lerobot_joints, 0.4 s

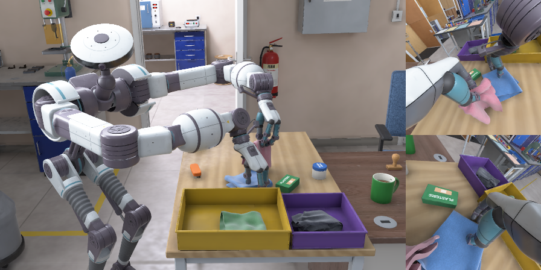R joints 126 9 -92 87 61 -91 97, 791 166 32, -13 6 -99, 94 -32 -14, 46, tips 21 25 153, 30 91 154, 6 91 154. L joints 133 75 -90 110 95 -55 22, 723 330 134, -8 -24 -97, -95 31 0, 5, tips 24 -40 154, 29 -66 156, 6 -65 154. Torso joints 278. Base. Camera 1523 -931 757, -62 69 -37, 75 66 -3
{"right_j1.pos": 125.9, "right_j2.pos": 9.5, "right_j3.pos": -91.5, "right_j4.pos": 87.4, "right_j5.pos": 61.1, "right_j6.pos": -91.0, "right_j7.pos": 97.2, "right_grip.pos": 39, "right_thumb_x.pos": 21.4, "right_thumb_y.pos": 24.9, "right_thumb_z.pos": 152.9, "right_index_x.pos": 29.7, "right_index_y.pos": 91.3, "right_index_z.pos": 154.5, "right_middle_x.pos": 5.8, "right_middle_y.pos": 91.4, "right_middle_z.pos": 154.5, "left_j1.pos": 132.5, "left_j2.pos": 75.0, "left_j3.pos": -90.1, "left_j4.pos": 110.2, "left_j5.pos": 94.7, "left_j6.pos": -55.4, "left_j7.pos": 21.9, "left_grip.pos": 4, "left_thumb_x.pos": 24.1, "left_thumb_y.pos": -40.3, "left_thumb_z.pos": 154.4, "left_index_x.pos": 28.8, "left_index_y.pos": -65.8, "left_index_z.pos": 155.7, "left_middle_x.pos": 5.9, "left_middle_y.pos": -65.3, "left_middle_z.pos": 153.5, "t1.pos": 277.5, "forward.pos": 0.0, "left.pos": 0.0, "turn_left.pos": 0.0}

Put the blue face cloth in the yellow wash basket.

{"right_j1.pos": 125.5, "right_j2.pos": 9.5, "right_j3.pos": -91.7, "right_j4.pos": 87.4, "right_j5.pos": 60.6, "right_j6.pos": -90.7, "right_j7.pos": 97.3, "right_grip.pos": 39, "right_thumb_x.pos": 21.5, "right_thumb_y.pos": 24.6, "right_thumb_z.pos": 152.7, "right_index_x.pos": 30.5, "right_index_y.pos": 91.2, "right_index_z.pos": 154.5, "right_middle_x.pos": 5.8, "right_middle_y.pos": 90.8, "right_middle_z.pos": 154.8, "left_j1.pos": 132.5, "left_j2.pos": 75.0, "left_j3.pos": -90.1, "left_j4.pos": 110.1, "left_j5.pos": 94.8, "left_j6.pos": -55.4, "left_j7.pos": 21.8, "left_grip.pos": 0, "left_thumb_x.pos": 24.7, "left_thumb_y.pos": -74.1, "left_thumb_z.pos": 141.6, "left_index_x.pos": 28.6, "left_index_y.pos": -43.1, "left_index_z.pos": 146.0, "left_middle_x.pos": 6.4, "left_middle_y.pos": -57.8, "left_middle_z.pos": 150.3, "t1.pos": 277.5, "forward.pos": 0.0, "left.pos": -0.1, "turn_left.pos": 0.0}
